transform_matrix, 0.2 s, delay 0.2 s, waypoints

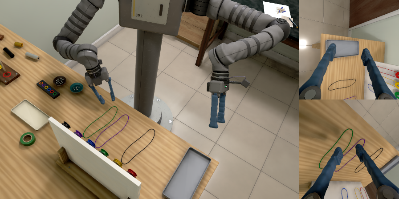R 480 -115 95, 17 35 -92, -38 89 27, 36. L 607 371 270, 65 17 -74, 72 -46 52, 70. Camera 1189 148 1093, -60 -5 -80, -18 98 8
right matrix: -0.910 -0.379 0.170 0.480 -0.303 0.886 0.352 -0.115 -0.284 0.268 -0.921 0.095; gripper: 0.036
left matrix: 0.257 0.716 0.649 0.607 0.871 -0.463 0.166 0.371 0.420 0.522 -0.743 0.270; gripper: 0.070

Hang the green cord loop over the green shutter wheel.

right matrix: -0.766 -0.588 0.260 0.490 -0.552 0.809 0.204 -0.103 -0.330 0.013 -0.944 0.085
left matrix: 0.257 0.716 0.649 0.607 0.871 -0.463 0.166 0.371 0.419 0.522 -0.743 0.270
